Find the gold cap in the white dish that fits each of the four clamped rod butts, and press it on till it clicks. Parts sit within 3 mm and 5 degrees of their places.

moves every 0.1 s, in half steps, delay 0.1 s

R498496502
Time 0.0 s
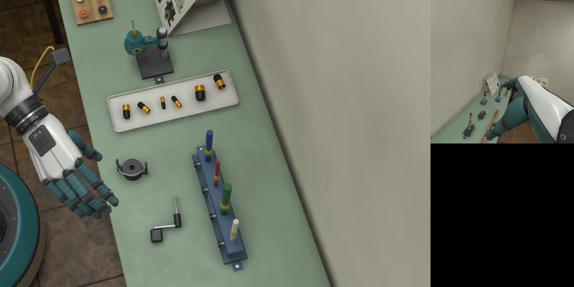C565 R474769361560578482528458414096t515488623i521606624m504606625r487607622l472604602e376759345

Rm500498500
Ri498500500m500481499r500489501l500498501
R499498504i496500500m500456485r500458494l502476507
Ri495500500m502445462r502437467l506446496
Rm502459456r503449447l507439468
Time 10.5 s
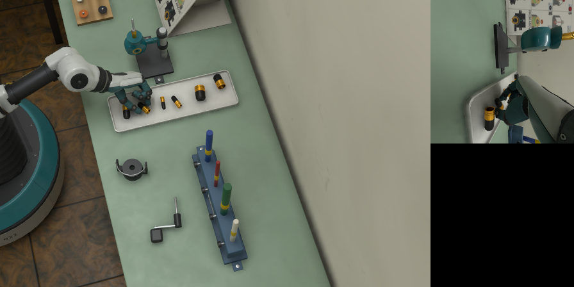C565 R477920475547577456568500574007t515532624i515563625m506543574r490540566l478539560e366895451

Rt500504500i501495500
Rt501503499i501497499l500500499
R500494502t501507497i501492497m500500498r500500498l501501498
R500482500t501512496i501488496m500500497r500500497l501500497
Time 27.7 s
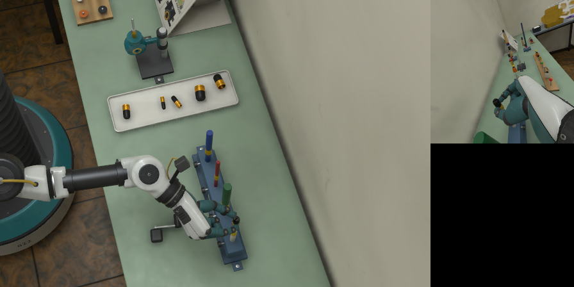C565 R533877380585551512514501401008t516530624i516561626m507545562r490543556l478542551e408857398

Rt499489500i499513500m500499508r500498507l501498506
Rt499495500m500499507l500499504
Rt499501500i499500500m499500506r500500503l500500503
Rm499500504r500500502l500500502
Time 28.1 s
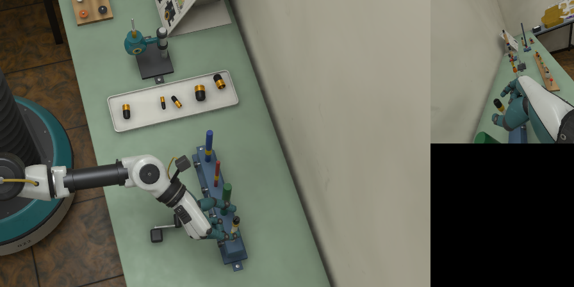C565 R533876380585551512514501401028t515517624i515576626m507543571r490541563l478540556e408857398

Rr500500502
Rr500500502
R496494499r500500502l501500501
hold
R490486500
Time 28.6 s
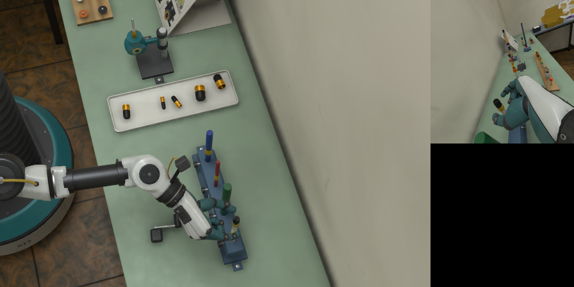C565 R533876380585551512514501401026t515518624i515576626m506543574r490541565l478540558e408856398

R482476499500502500500l500499501
R463470506500510500500
R442474519502518498500
R428488546502524498500
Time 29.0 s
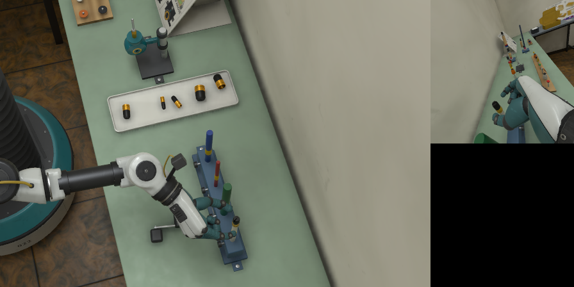C565 R528873380586551508509501400026t515518624i515576626m506543574r490541566l478539559e404848390

R422506571502528498500
R424522589502526498500
R431530597502522498500
R438534598
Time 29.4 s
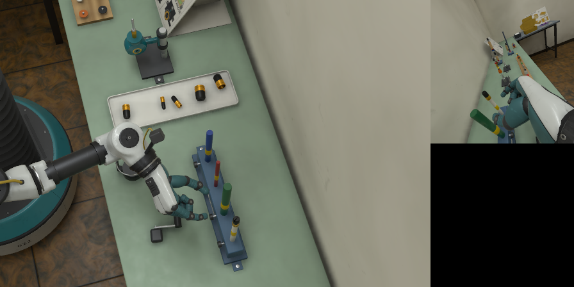C565 R513875394587550494491502400026t515518624i515576626m506543574r490541566l478539560e399861396

R442538598500500502500
R442540598497484504500
R445538595495470505500
R446538591493460507500
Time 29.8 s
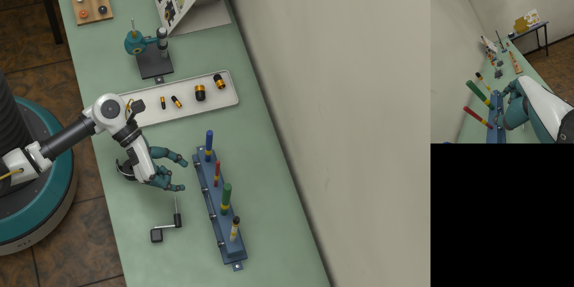C565 R501884415586551497495501400026t515518624i515576626m506543574r490541566l478539560e390877407

R448540591491450507500
R450538587491444509500
R453536582491438509500
R456532574491436509500
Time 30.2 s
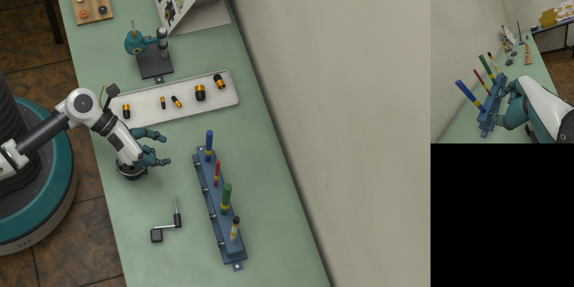C565 R490892434579557523530495405026t515518624i515576626m506543574r490541566l478539560e376879405

R459530569490436511500
R464528565490436511500
R467526560490436511500
R469524556490434511500
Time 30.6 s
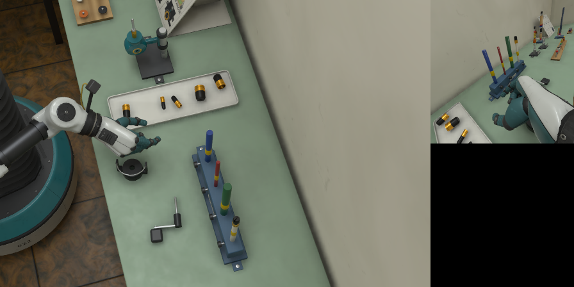C565 R482899448559564549569493428026t515518624i515576626m506543574r490541566l478539560e372870394

R470522552490434511500
R470522548491436509500
R473522544491436509500
R476518539491440509500
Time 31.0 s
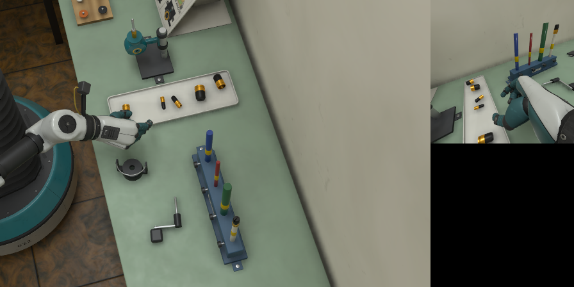C565 R474904459528571565594494466026t515518624i515576626m506543574r490541566l478539560e377858386

R479516533491446509500
R482514528493456507500
R485514522493464505500
R487514516495474503500
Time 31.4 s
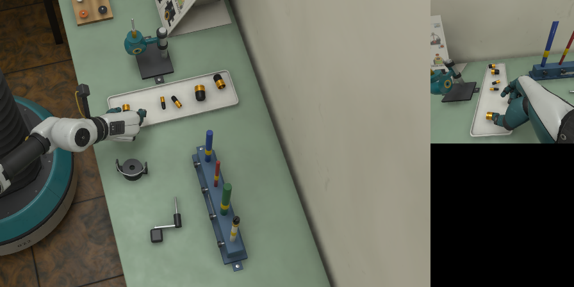C565 R469909465500575566600499501026t515518624i515576626m506543574r490541566l478539560e382855385

R492514513496482501500
R495510507
R497504504
R498500502500498500500
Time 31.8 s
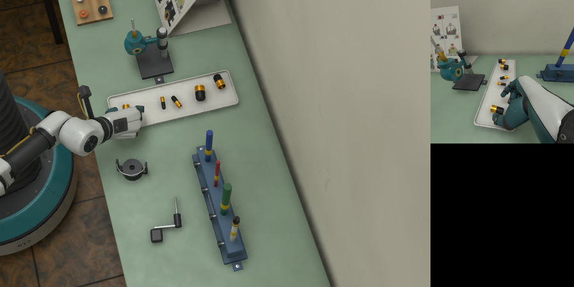C565 R467912467493577564599500512026t515518624i515576626m506543574r490541566l478539560e383857386

hold
hold
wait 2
R500498502
R499500504
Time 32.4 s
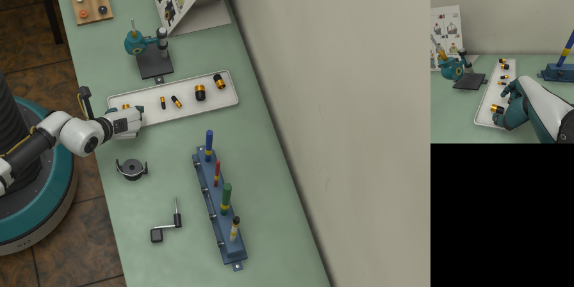C565 R467912467492577564599500513026t515518624i515576626m506543574r490541566l478539560e383857386

hold
hold
R500500502t500501500i500498500
R499508504500502500500t500505500i500494500
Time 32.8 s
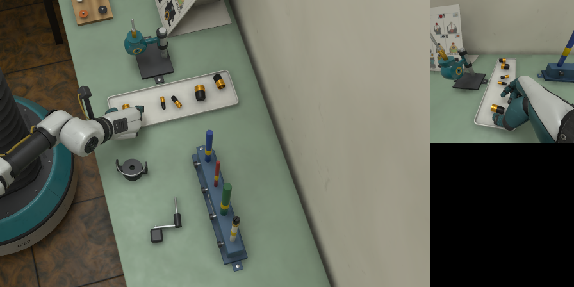C565 R467912468492577564599500513026t515518624i515576626m506543574r490541566l478539560e383858387

R497516506
R497524508500502500500t500504500i500494500
R497528510t500504500i500493500
R497524510t500504500i500493500
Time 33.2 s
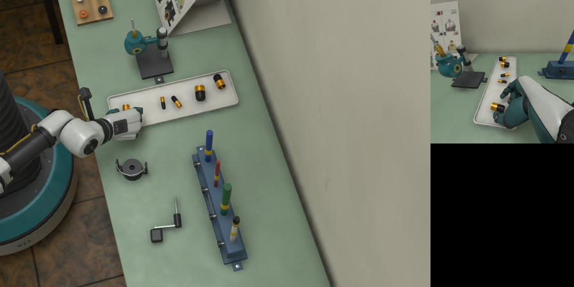C565 R467916468493577564599500511018t515523624i515570626m506543574r490541566l478539560e379866392

R499518508t500504500i500493500
Rt500504500i500493500
Rt500504500i501493500
R498498502t500504500i501493499
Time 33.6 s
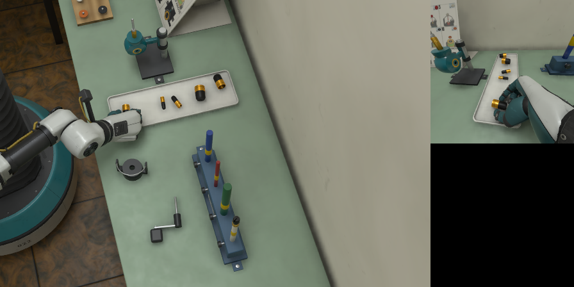C565 R466920470493576564599500511010t515528624i515561626m506543574r490541566l478539560e377869395

R498498502t500501500i501496499
Rt500506498i501492497m500500499r500500499l501500499
R500496502t501511497i502488496m500500497r500500497l501500497
R502484500498502500500t501514496i502487495
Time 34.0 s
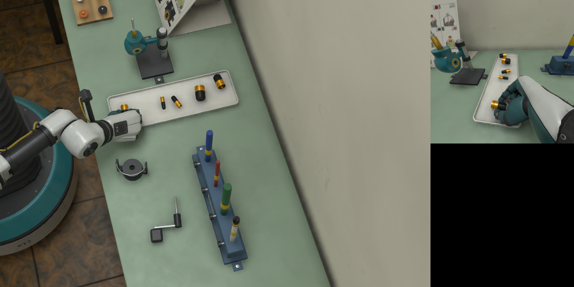C565 R466920470493577564599500511008t515528624i516558626m506544573r490540565l479539559e377869395

R506468499496502497500t501514496m500500497r500500497l501500497
R521452493488500486500t501514496m500500497r500500497l501501497
R538440490478498474500m500500497
R553432486467496465500i502487496m500500497r500500497l500500498
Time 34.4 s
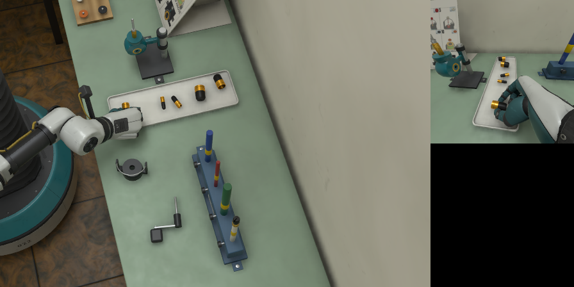C565 R470913468498581559599494511007t515529624i516558625m506544569r490540561l479539555e381865391

R561430483458494459500m500500497l500500498
R566428480450494458500m500500497r500501497l500500498
R568424480447492462500
R566422478445490465500t502513497m500500497r500501498l500501499
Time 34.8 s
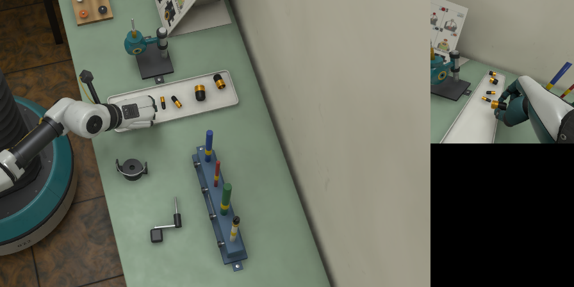C565 R483900463520593532594472521007t515529624i516558626m506544566r490541558l479540553e388864393

R566420476442488467500
R565418474443486473500
R565416470443486477500m500501499r499501499l500501499
R564418463441484479500
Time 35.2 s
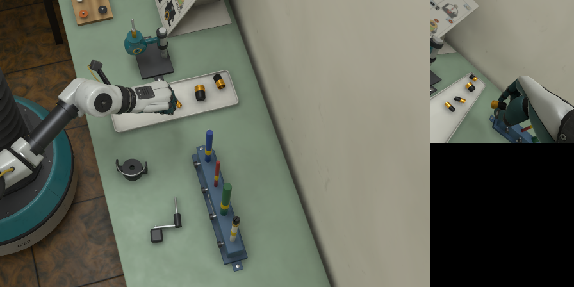C565 R498883456539592497584466542007t516529624i516558626m506544564r490541557l479541552e399866400

R563420459440480481500
R560424455440478485500
R552432449441476487500
R545448446445476490500
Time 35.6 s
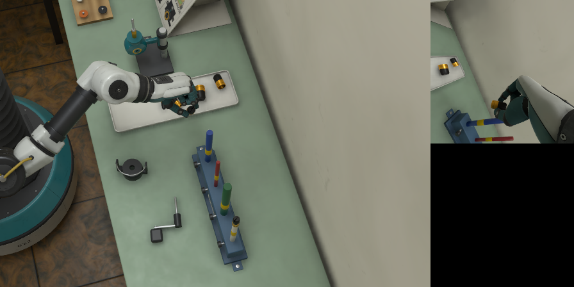C565 R512867445552579467573480566007t516529624i516558626m506545563r490542556l478541551e409863405

R533468446453478493500
R521492459466484495500
R509510471480490497500
R502514486490494498500
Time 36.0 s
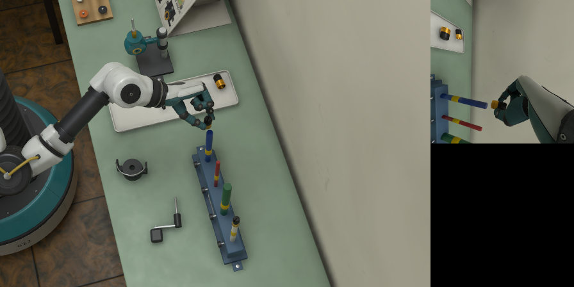C565 R519863434561564453562498578007t516529624i516558626m506545563r490542556l478541551e410858401

hold
R498500502
hold
hold
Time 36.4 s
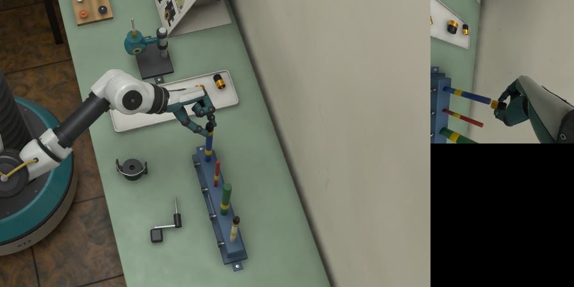C565 R519864433562563453561500580007t516529624i516558626m506545563r490542556l478541551e410858401

hold
hold
hold
R498494502
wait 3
R498498502502500498500t503521493i503479491r500501500
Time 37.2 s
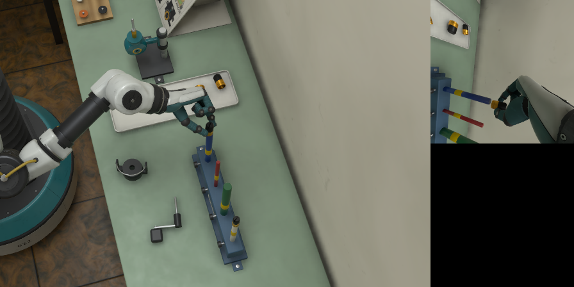C565 R519864433562563453561500580007t516529624i516558626m506545563r490542556l478541551e410858400

R499502504507500495500t504531487i505469484
R499504504509500493500t504532487i506469484
R497508504i507468484
R498508502r500500499
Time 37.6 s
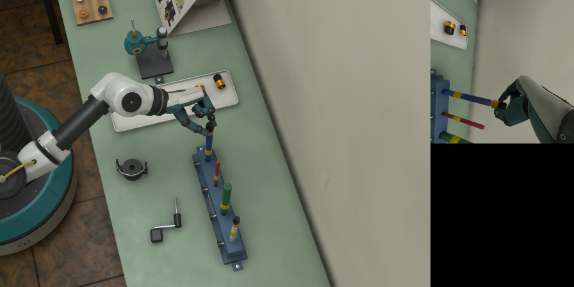C565 R519865434564563456561495579006t516530624i516558626m506545563r490543557l478541551e408857399

R498508502
R498508502
R498508502
R498508502
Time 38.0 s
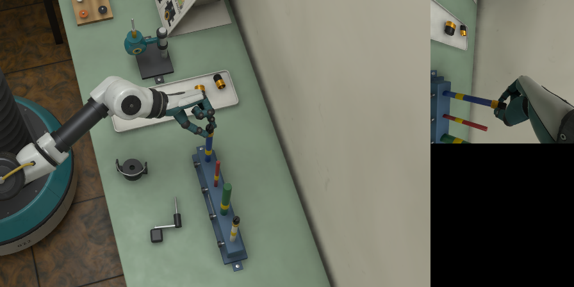C565 R519868434564563456561494579006t516530624i516557626m506545563r490543556l478541551e407859399

R498506502
R498506502
R498508502
R498508502
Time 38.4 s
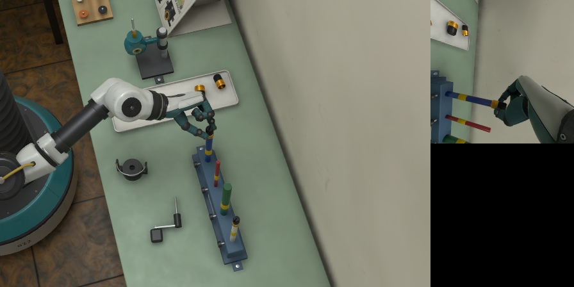C565 R519870434564563456560494579006t516530624i516558626m506545563r490543556l478541551e407860400

R498512502
R498514500
R498518500
R498520500
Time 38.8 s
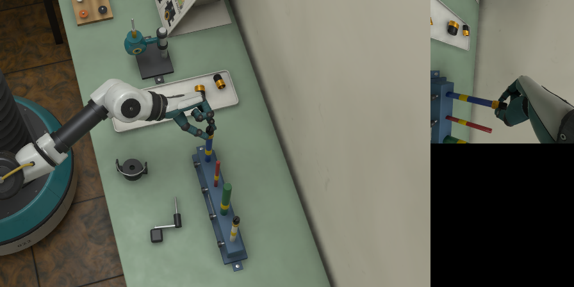C565 R519871434565562456560494580006t514531624i516558626m506545563r490543556l478541551e406861400

R500522500
R502494500500500502500
Rt510531487i507468483r500501500
hold
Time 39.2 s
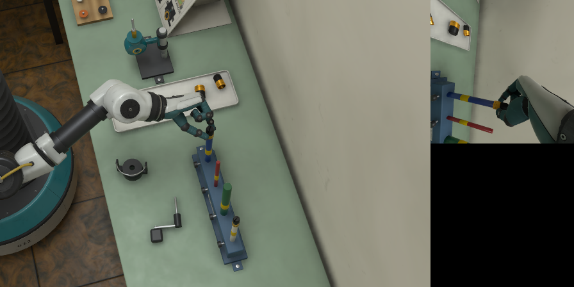C565 R519871434564562456560494580006t513530624i516558626m506545563r490543556l478541551e407861400

hold
hold
hold
R498492500502502500500
R498488500
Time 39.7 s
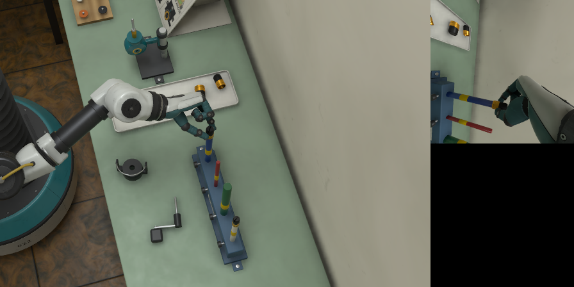C565 R519870434564563456561494579006t514530624i516558626m506545563r490543556l478541551e407860400

R500488502500500500500
hold
R498490502
hold
hold
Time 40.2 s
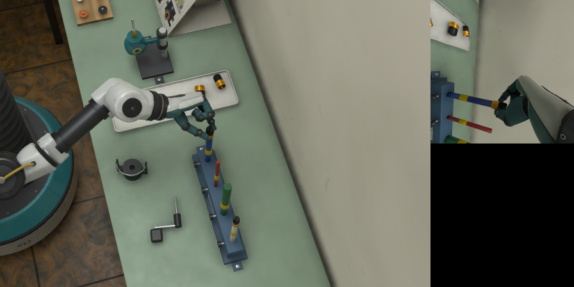C565 R519870434563563456561495579006t515530624i516557626m506545563r490543556l478541551e407860400

R498496502500500500500
hold
hold
hold
hold
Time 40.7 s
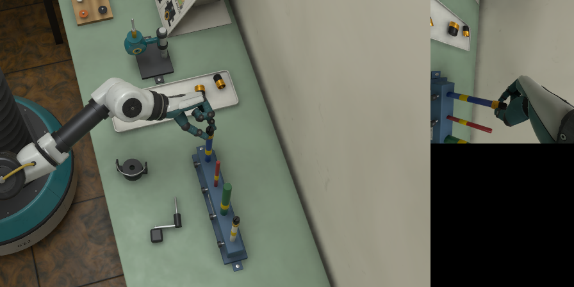C565 R519870434563564456561495579006t515530624i516557626m506545563r490543556l478541551e407860400

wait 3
Rt505523492i504477490
R498492502t501507498i501493498
R498490502500500498500t500499500i499501500
Rt500497500i499503500
Rt500495500i499506500m500500501
Rt499488500i499516499m500501503r500500503l501498503
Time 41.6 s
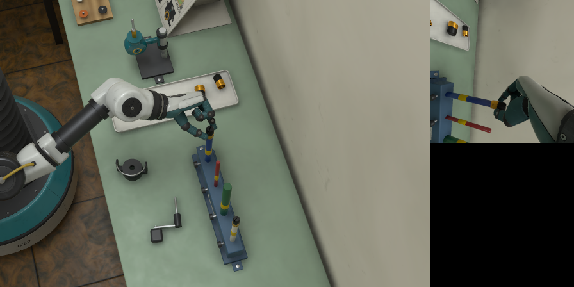C565 R519870434564563456560494579011t516527624i516560626m506545563r490543556l478541551e407860400

Rt499491500i499513499m500499507r500498506l500498505
Rt500497500i500508499m500499504r500496505l500499504
Rt500502500i500501500m500498507r500498505l500500502
Rr500499504l501500502
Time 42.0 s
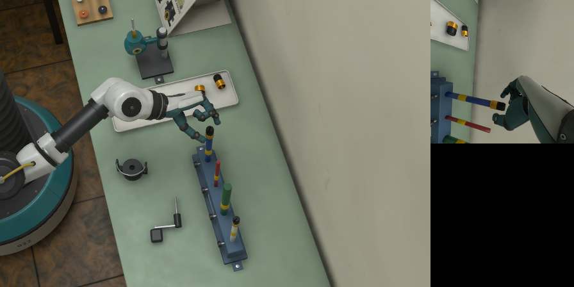C565 R519869434564563456560494579025t515519624i515573625m506544569r490540562l478540555e407860400

Rm500500505r500501503
Rr500500502l500500502
R498494502l500500502
Rr500500501
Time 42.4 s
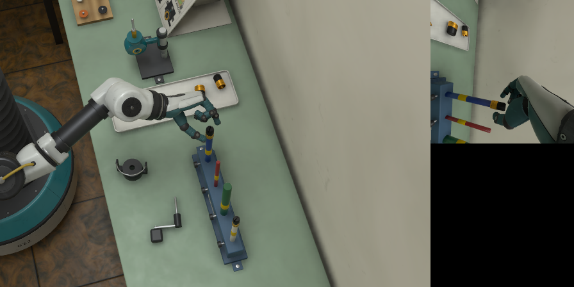C565 R519870434564563456561494579023t515521624i515573626m506544574r490540565l478539557e407860400

R493492503
R487488508502502500500l501500501
R478490515504502501500
R467510527508504501500
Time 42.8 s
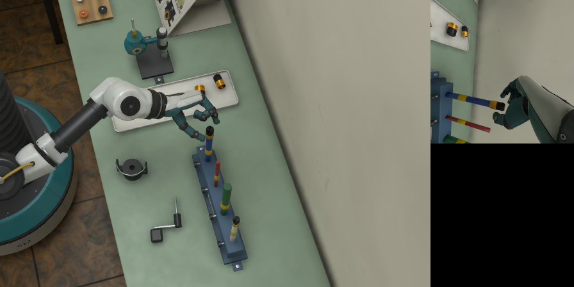C565 R518868435563564456561494579023t515521624i515573626m506544574r490540566l479539559e407859399

R462536539514506504500
R464560551519510507500
R469572560521510509500
R475572571528512518500
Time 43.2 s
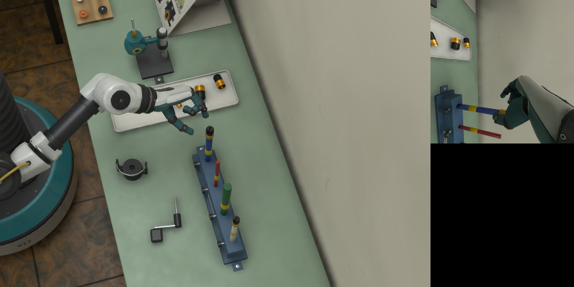C565 R511878444559570460565487575023t515521624i515573626m506544574r490540566l479539559e402872408

R480566576534512529500
R484558578539512538500
R484552578538510542500
R482550580535510546500
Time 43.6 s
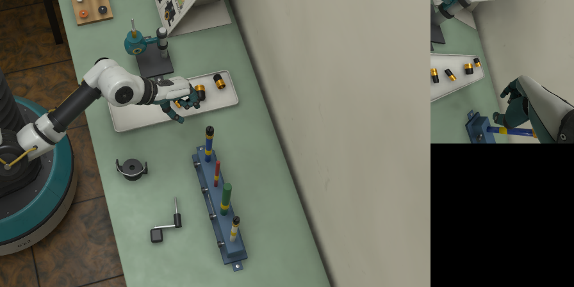C565 R506893460538589476575486565023t515521624i515573626m506544574r490540566l479539559e404881426

R478550578533508546500
R478550567528508541500
R480548554521506534500
R484542536513504520500
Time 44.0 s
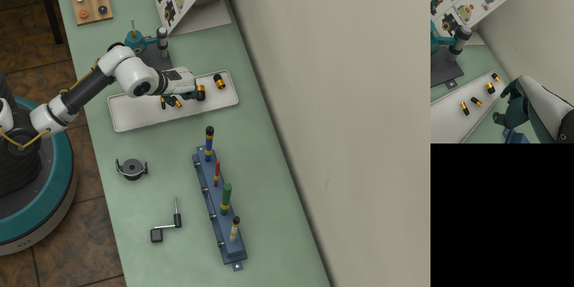C565 R501905475508600495581496558023t515521624i515573626m506544574r490540566l479539559e408883439

R488532523507502509500
R493518509
R495506503
R498498500500500500500
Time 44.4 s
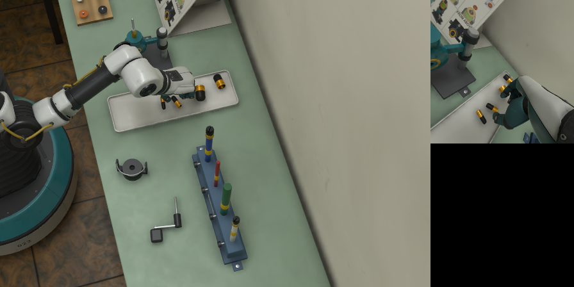C565 R499911480501600500582499557023t515521624i515573626m506544574r490540566l479539559e407884441

hold
hold
hold
R496508499t500505500i500495500
R496520499
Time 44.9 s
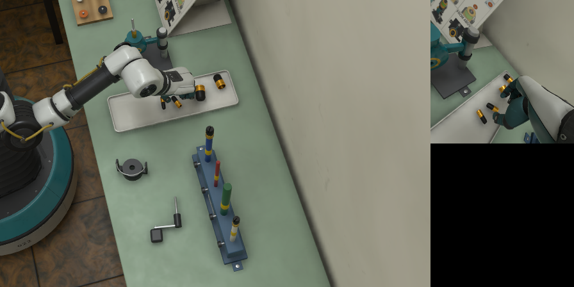C565 R499911479501600500582499557023t515521624i515573626m506544574r490540566l479539559e407884441

R496530499500500502500t500505500i500494500
R498528502t500504500i500494500
R498524502t500504500i500494500
R496518501t500504500i500494500
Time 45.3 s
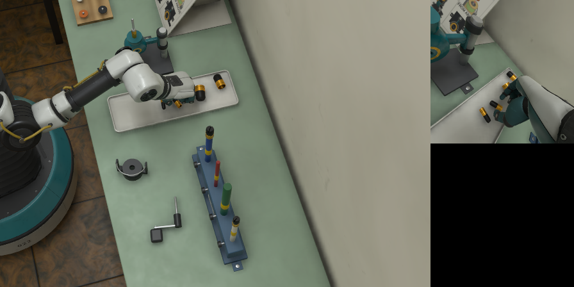C565 R499918479500600500582500557013t515527624i515566626m506544574r490540566l479539559e405885442

Rt500504500i500494500
Rt500504500i501494500
Rt500505500i501494500
R498498500t500505500i501494500
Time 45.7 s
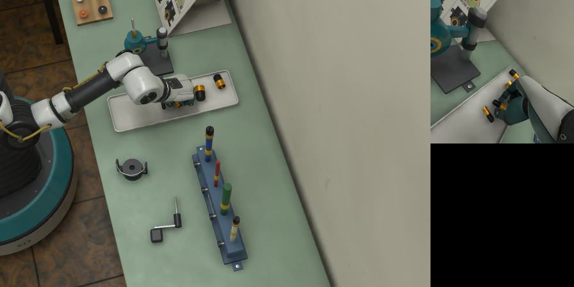C565 R499920479500600500582500557005t515532624i516559626m506544574r490540566l479539559e405886442

Rt500501499i500497499
Rt500505498i501493497m500500499r500500499
Rt501510496i502489495m500500497r500500497l500500498
R498496502t501514496i502487495
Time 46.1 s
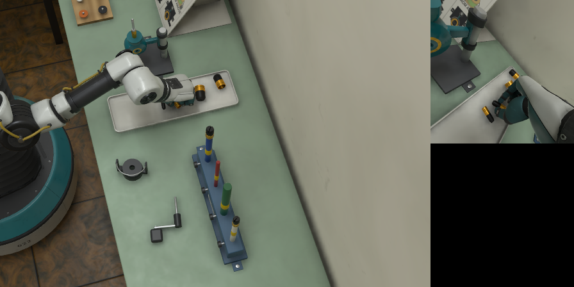C565 R499920479500600500582500557003t515532624i516556625m506544574r490540566l479539559e405886442

R498490502m500500497r500500497l501500497
R498480502m500500497r500500497
R498468500m500500497r500500497l501500498
R498460500m500500497r500500497l500500498
